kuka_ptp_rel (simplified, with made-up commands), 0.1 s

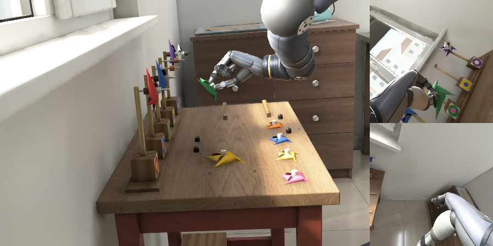R joints 77 49 -50 113 61 -99 50, 545 -226 419, 0 0 -100, 100 0 0, 96, tips 15 -12 123, 21 106 124, 4 106 125, -13 107 122, -28 104 102. L joints 38 55 -92 113 -46 -91 94, 501 312 144, 64 50 -58, -69 5 -72, 0, tips 15 -38 124, 16 -60 126, 7 -45 65, -10 -42 58, -22 -41 52. Torso joints 717. Base. Camera -214 1243 393, 64 -71 -29, -76 -65 -8

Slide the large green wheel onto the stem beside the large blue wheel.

L: PTP_REL {A1 -0.28, A2 0.40, A3 -0.76, A4 -1.07, A5 -4.05, A6 -0.88, A7 -0.01}
